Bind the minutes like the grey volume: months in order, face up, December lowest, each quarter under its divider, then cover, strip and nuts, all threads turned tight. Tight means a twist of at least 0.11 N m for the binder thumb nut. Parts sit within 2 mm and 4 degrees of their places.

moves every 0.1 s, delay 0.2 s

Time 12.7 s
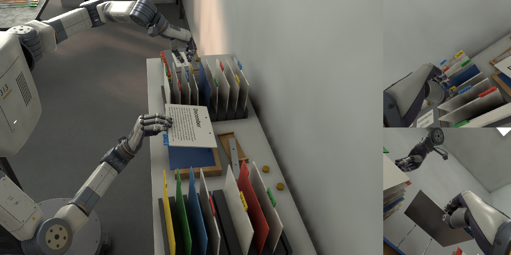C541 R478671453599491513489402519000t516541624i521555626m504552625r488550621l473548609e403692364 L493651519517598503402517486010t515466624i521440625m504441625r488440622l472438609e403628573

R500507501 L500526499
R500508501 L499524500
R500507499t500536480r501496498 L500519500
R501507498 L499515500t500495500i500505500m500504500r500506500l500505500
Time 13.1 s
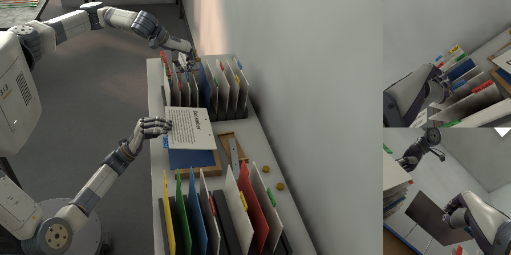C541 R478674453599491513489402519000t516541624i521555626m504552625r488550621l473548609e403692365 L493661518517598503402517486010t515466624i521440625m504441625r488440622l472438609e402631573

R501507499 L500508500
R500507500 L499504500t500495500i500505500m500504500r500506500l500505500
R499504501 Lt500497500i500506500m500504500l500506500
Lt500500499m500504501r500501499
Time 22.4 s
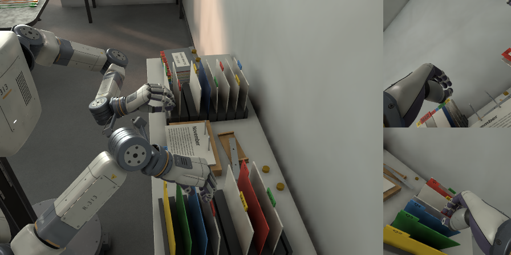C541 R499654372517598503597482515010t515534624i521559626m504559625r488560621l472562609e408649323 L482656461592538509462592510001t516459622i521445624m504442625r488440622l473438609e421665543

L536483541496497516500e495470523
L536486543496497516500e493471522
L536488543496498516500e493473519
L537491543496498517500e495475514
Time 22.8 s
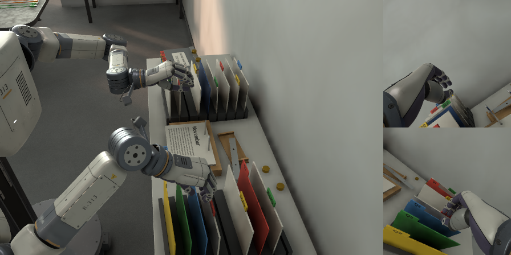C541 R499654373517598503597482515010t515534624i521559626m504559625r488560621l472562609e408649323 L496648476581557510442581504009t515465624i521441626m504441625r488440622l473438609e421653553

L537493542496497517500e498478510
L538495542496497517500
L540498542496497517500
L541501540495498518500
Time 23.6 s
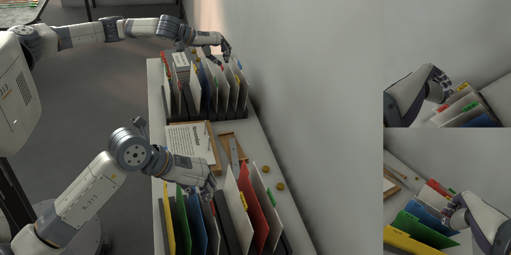C541 R499654373517598503597482515010t515534624i521559626m504559625r488560621l472562609e408649323 L527644509544589506411545492010t515466624i521441626m504441625r488440622l473438609e423636556

L537513533497498515500
L525517522498498511500
L513519511499499506500
L505515504
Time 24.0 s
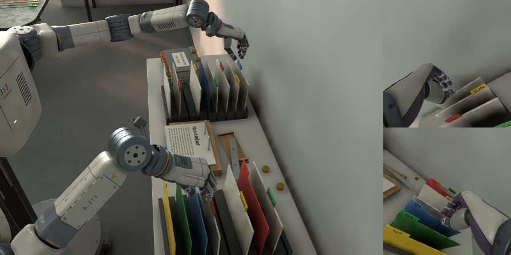C541 R499654373517598503597482515010t515534624i521559626m504559625r488560621l472562609e408649323 L544649525520598502403521487010t515466624i521441626m504441625r488440622l473438609e435630542

hold
hold
R500500499
hold
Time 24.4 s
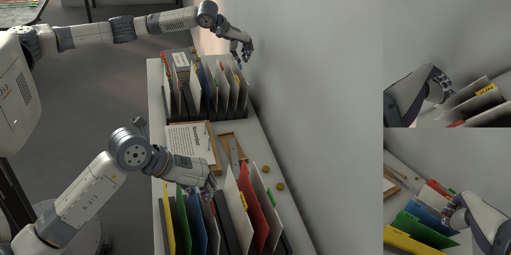C541 R499654373517598503597482515010t515534624i521559626m504559625r488560621l472562609e408649323 L546654526517598502402517486010t515466624i521441626m504441625r488440622l473438609e436630541

hold
hold
L500510500
L500520500e498506503
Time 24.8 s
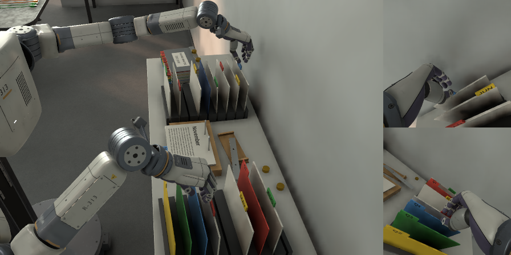C541 R499654372517598503597482515010t515534624i521559626m504559625r488560621l472562609e408649323 L546654526517598502402517486010t515466624i521441626m504441625r488440622l473438609e436630541

L500526500
L500524500
L499521500
L499516500
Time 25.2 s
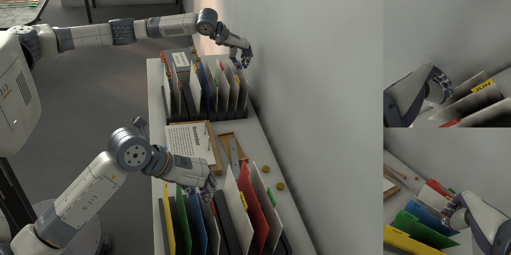C541 R499654372517598503597482515010t515534624i521559626m504559625r488560621l472562609e408649323 L546661526517598502402517486010t515466624i521441626m504441625r488440622l473438609e435633541

L500509500
hold
hold
Lt500496500i500506499m500505500r500505500l499505500
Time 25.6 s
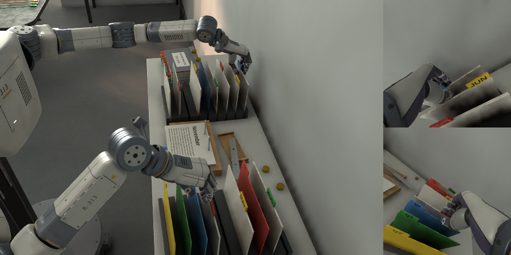C541 R499654372517598503597482515010t515534624i521559626m504559625r488560621l472562609e408649323 L546667526517598502402517486010t515466624i521441626m504441625r488440622l473438609e434636542

L499500500
Lt500496500i500506500m500505500r500506500l500505500
Lt500496500i500504500m500505500r500505500l500505500
Lt501493498i500503499m500502499r500505500l500506500
Lt503478491i499510495m500504497r500504498
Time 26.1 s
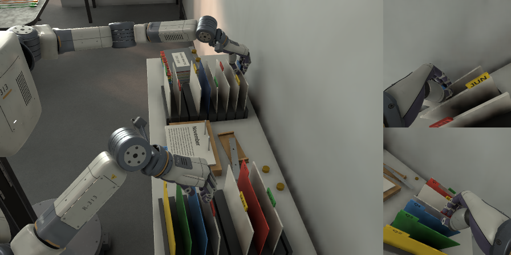C541 R499654372517598503597482515010t515534624i521559626m504559625r488560621l472562609e408649323 L546667526517598502402518486002t515463624i521446625m504445625r488445622l472443609e434636542

Lt505464481i499516491m500507495r501506497l501502499
Lt505462478i499517491m501508495r501506497l502503499
Lt505462479i499519491m501509496
hold
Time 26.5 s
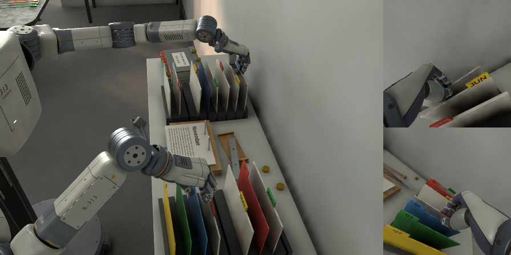C541 R499654372517598503597482515010t515534624i521559626m504559625r488560621l472562609e408649323 L546667526517598502402517487000t515461624i520448625m504447624r487447622l472446610e434636542

hold
hold
L501491500
L500479500
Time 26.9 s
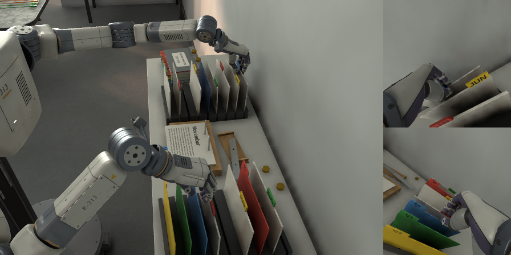C541 R499654372517598503597482515010t515534624i521559626m504559625r488560621l472562609e408649323 L546667526517599502402517487000t515461624i521448625m505448625r487448622l472446610e434636542

L499464497500500498500
L497454492501501496500
L494450482504504492500
L491449473506508487500e492490513
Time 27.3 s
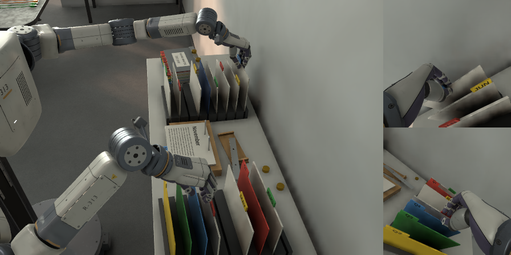C541 R499654372517598503597483515010t515534624i521559626m504559625r488560621l472562609e408649323 L545657525518598502402519488000t515461624i521448625m505448625r488448622l472446610e434633542

L488452467506510485500i498521489l499501500e491493514
L487454466506510484500e492494512
L481462463506510483500e491498513
L474471461506508482500
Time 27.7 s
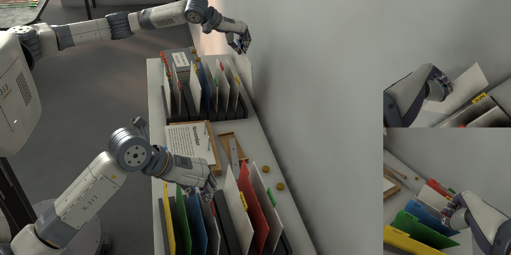C541 R499654372517598503597482515010t515534624i521559626m504559625r488560621l472562609e408649323 L542637515536593506407536500000t516460624i521447625m505448625r488450621l473449609e432629546

L465485459505506482500
L459496459504504483500
L455506459503502483500
L454511460503501483500
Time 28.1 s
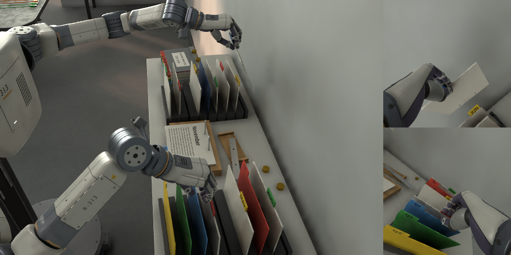C541 R499654372517598503597483515010t515534624i521559626m504559625r488560621l472562609e408649323 L531627500559581508419558512000t516460624i521446625m505448625r488450621l473450609e428630552

L454514461503501484500
L454516461503501484500t503464480i498522489l500501500e496524497
L455518461503500483500e499526492
L457519462502500483500e501529487
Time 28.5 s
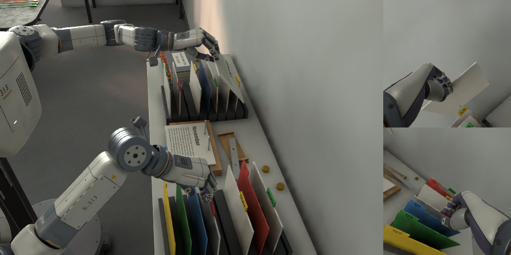C541 R499654372517598503597483515010t515534624i521559626m504559625r488560621l472562609e408649323 L513630484576564510435574516000t516460624i521446625m505448625r488450621l473450609e424640555

L459523463502500483500e502533483
L462528464503500483500e501536480
L467533466503500483500e499538478
L471537468503501483500t502465479i498523488r500503499l501501500e496537477
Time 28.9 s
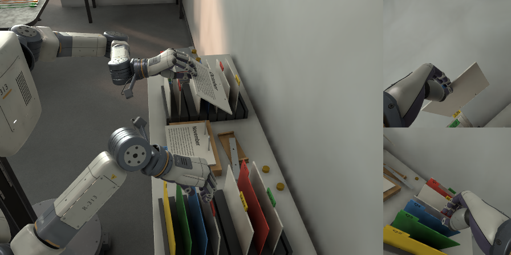C541 R499654372517598503597482515010t515534624i521559626m504559625r488560621l472562609e408649323 L496637470589544511455587518000t516460624i521446625m505448625r488450621l472450609e423651551

L475542470503500483500e494536477
L478543472503500483500e494532477
L483536478502501486500
L488526484502501490500
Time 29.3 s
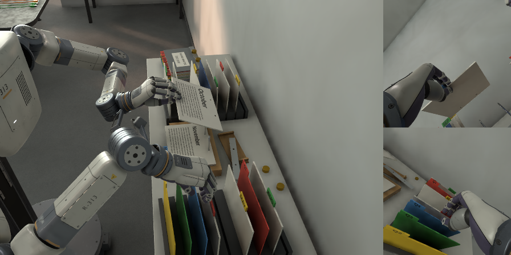C541 R499654372517598503597482515010t515534624i521559626m504559625r488560621l472562609e408649323 L484651457597521511477595521000t516459624i521446625m505448625r487450621l473450609e422666542

L494513492501500494500
Lt501465480m500508496r501504498l500500499
hold
hold
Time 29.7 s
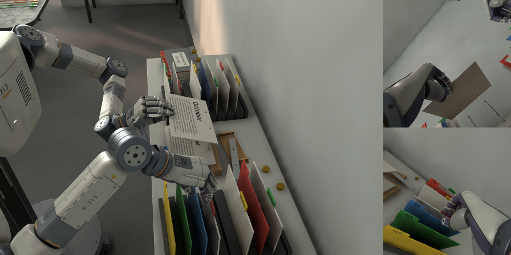C541 R499654372517598503597482515010t515534624i521559626m504559625r488560621l472562609e408649323 L480660452599508511489597523000t517459623i521446626m505448625r487450621l473450609e420674536

hold
L498511500500501495500
L496523500499502489500
L495530500499503487500
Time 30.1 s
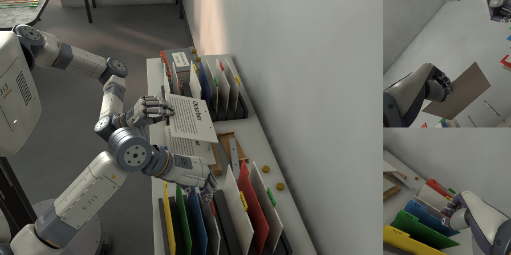C541 R499654372517598503597482515010t515534624i521559626m504559625r488560621l472562609e408649323 L480660452599508511490597523000t516459623i521446626m504448625r488451621l473450609e420674536

L496527500499503487500e497508494
L497519500500502492500
R500501500 L499510500t500466480i498524487m501507496r501503499l501501500
R500510500500500497500 L500506500
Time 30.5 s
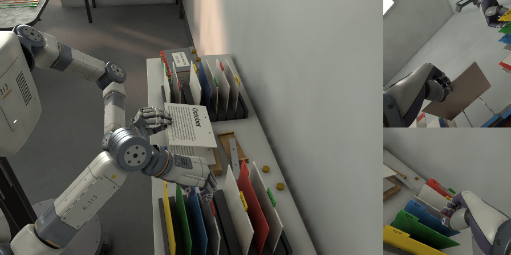C541 R499654372517598503597482515010t515534624i521559626m504559625r488560621l472562609e408649323 L478670452599492507507597521000t516459623i521446626m504448625r488451621l473450609e417677534

R500520500501500495500 L500506500
R500525500501500496500 L500507500
R500524500 L500507501
R500521501 L500507500
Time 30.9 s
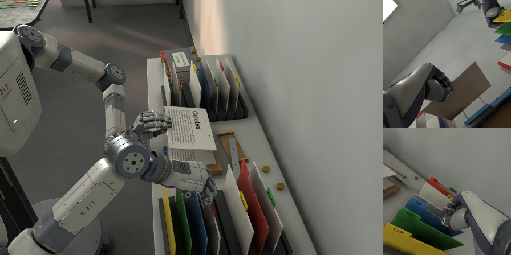C541 R499659372521598504596478515010t515534624i521559626m504559625r488560621l472562609e405651322 L478673452599491507508597521000t516459623i521446625m505448625r488450622l473450609e417678533

R500516500t500506500i500494500m500495500r500496500l500495500 L500507499
R499508499 L500507499500500501500
R498504499i500493500m500495500r500495500l500495500 L500507500
Rt500505500i500495500m500495500r500495500l500495500
